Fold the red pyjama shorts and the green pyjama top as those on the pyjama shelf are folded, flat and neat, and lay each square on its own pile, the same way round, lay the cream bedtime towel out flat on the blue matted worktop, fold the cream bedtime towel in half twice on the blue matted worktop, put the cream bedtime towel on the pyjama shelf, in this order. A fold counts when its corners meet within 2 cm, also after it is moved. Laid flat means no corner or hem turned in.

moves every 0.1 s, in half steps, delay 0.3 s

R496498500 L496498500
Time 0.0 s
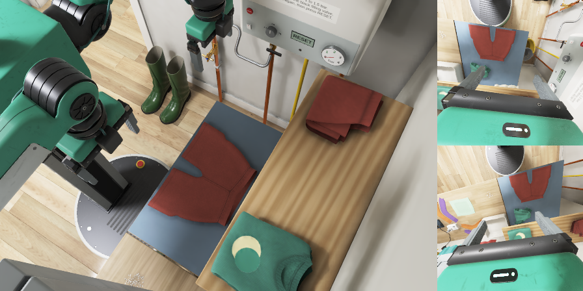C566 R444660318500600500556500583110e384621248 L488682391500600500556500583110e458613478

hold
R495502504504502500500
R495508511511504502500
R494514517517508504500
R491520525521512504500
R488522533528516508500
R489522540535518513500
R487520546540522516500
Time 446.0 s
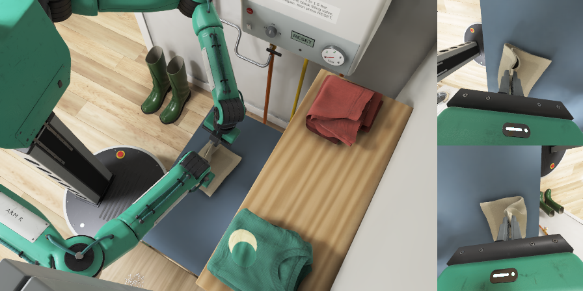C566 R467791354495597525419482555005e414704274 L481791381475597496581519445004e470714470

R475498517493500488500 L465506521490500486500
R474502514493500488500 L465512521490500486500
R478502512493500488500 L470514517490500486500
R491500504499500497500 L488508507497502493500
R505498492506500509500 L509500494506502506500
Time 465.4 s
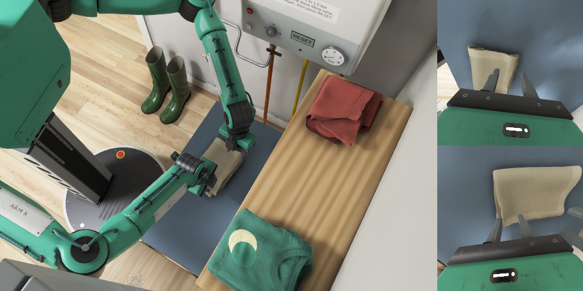C566 R478801348518598509551483584036e416707277 L500795371494598483583495444048e471714464

R498528499
R498518499
R497506498
R497502498
hold
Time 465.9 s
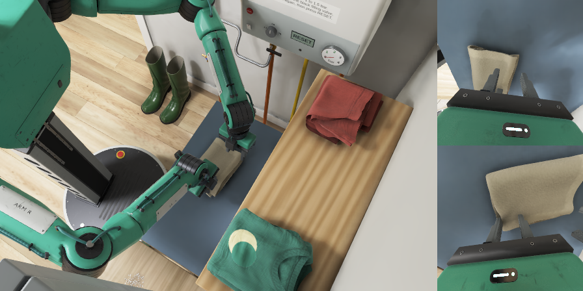C566 R478807349518598508558483579036e416711280 L500795371494598483583495444048e471714464

hold
R498500499
hold
R497500498
hold
R495500497
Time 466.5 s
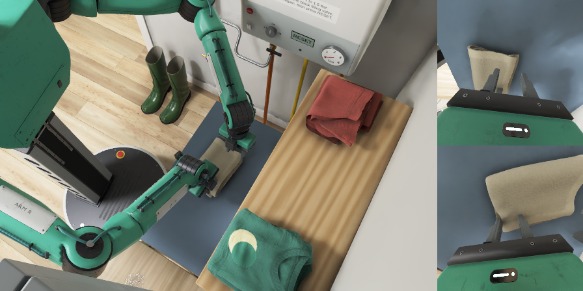C566 R478807349518598508558483580036e416711280 L500795371494598483583495444048e471714464

R494500498
R492500497
R492500497
R490500496
R489498498
R487498499
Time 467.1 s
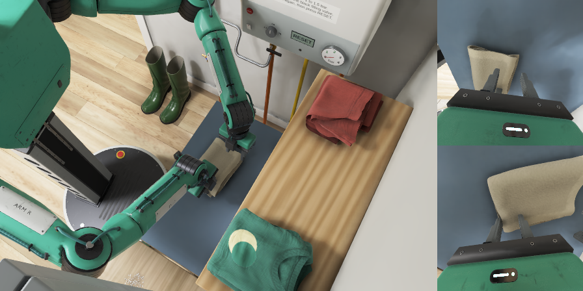C566 R477807348518598508558483580036e415711279 L500795371494598483583495444048e471714464

R488498497
hold
R496498500
hold
hold
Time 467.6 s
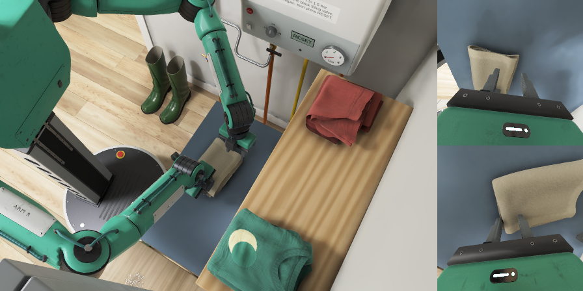C566 R475807348518598508558483580036e414711278 L500795371494598483583495444048e471714464

hold
R498500499501500498494
hold
R498500499500500500493
R501500503
R501500506498500499494
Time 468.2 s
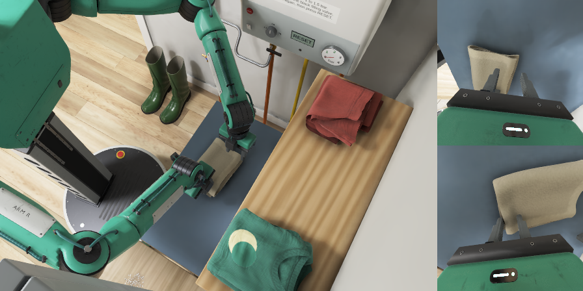C566 R475807348519598508558482579030e414711277 L500795371494598483583495444048e471714464

R501500506
R501500506500500500494
R501500506
R503500507500500500495
R504502505
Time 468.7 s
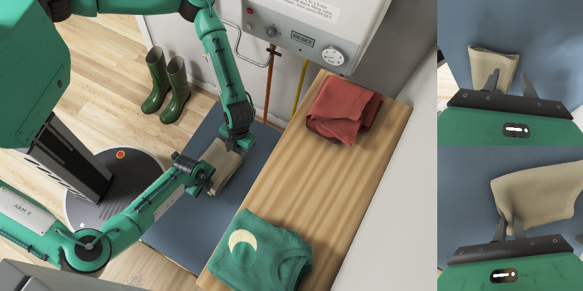C566 R476808349519598508558483580013e415712279 L500795371494598483583495444048e471714464

R502502504
R501500503
R501500503
hold
hold
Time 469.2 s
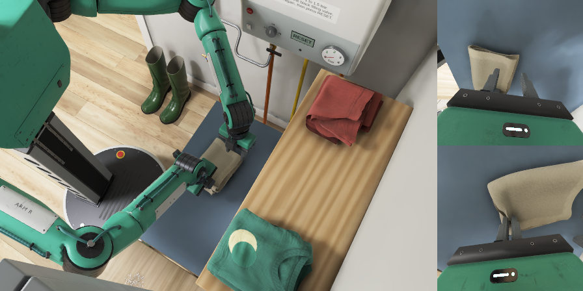C566 R476808350518598507558483580007e415712280 L500795371494598483583495444048e471714464

hold
R496500495501500498505e499496497
R492500490501500498511
R490500489
R490502489500500500508
R490500489
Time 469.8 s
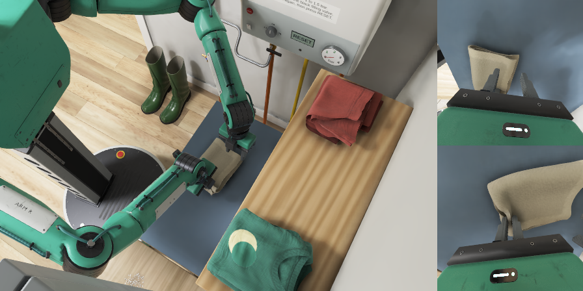C566 R476808350519598508558483580018e416712280 L500795371494598483583495444048e471714464

R490500489500500500509
R494500491
R494498494500500500509
R493496496
R495494497
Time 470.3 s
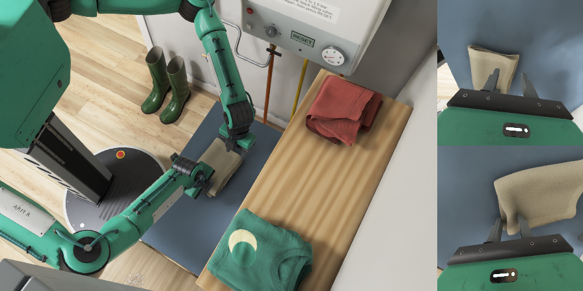C566 R475808347519598508558483580035e414711278 L500795371494598483583495444048e471714464

R497490498
R497486498
R498478499
R498470499
R498462499
